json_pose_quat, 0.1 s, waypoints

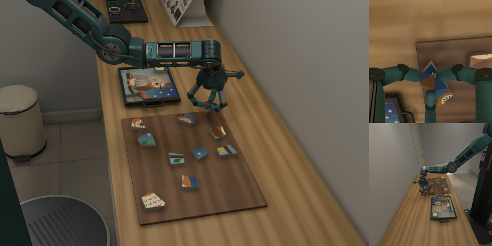R 528 -310 48, 0 0 -100, -88 -47 0, 32, tips 0 -25 136, 20 12 136, -21 12 136. Base. Camera -249 -1008 809, 54 56 -63, 76 -65 7
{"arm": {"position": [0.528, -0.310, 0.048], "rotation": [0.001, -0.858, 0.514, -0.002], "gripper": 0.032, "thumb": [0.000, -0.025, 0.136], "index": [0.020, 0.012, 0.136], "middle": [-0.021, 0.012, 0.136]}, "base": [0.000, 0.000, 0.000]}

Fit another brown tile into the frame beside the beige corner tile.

{"arm": {"position": [0.539, -0.206, 0.060], "rotation": [-0.001, -0.944, 0.329, -0.001], "gripper": 0.018, "thumb": [0.000, -0.018, 0.133], "index": [0.009, 0.006, 0.130], "middle": [-0.010, 0.006, 0.130]}}
